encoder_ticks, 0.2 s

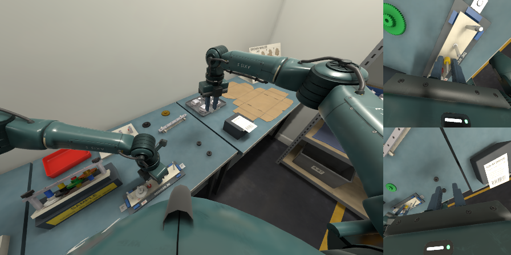R joints 96 20 -96 62 -84 89 -154, 583 -128 202, 0 -1 -100, 29 -96 1, 26. L joints 86 35 -114 119 -106 69 -132, 342 116 39, 0 1 -100, -65 -76 0, 21. Torso joints 430. Base. Camera 111 -6 541, 71 -5 -70, -7 -100 0
3138,2270,955,2756,1098,3062,292,26,3031,2446,749,3405,841,2836,544,21,430,0,0,2048

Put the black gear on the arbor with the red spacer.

3137,2271,955,2757,1097,3062,292,26,3066,2458,773,3430,884,2863,539,28,430,0,0,2048
